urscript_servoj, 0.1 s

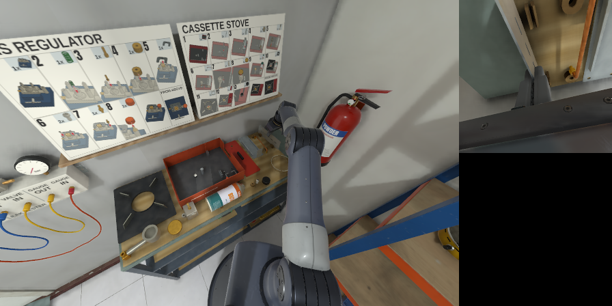R joints -4 73 26 13 68 -45, 773 96 865, 21 22 -95, -72 70 0, 1. Torso joints 473. Base. Camera 19 172 1497, 65 15 -75, 23 -97 0
servoj([-0.0702, 1.2770, 0.4564, 0.2211, 1.1854, -0.7877])
rq_move(252)
set_torso([0.473])
set_base([0.000, 0.000, 0.0000])

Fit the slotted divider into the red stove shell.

servoj([-0.0695, 1.2734, 0.4528, 0.2209, 1.1926, -0.7867])
rq_move(254)
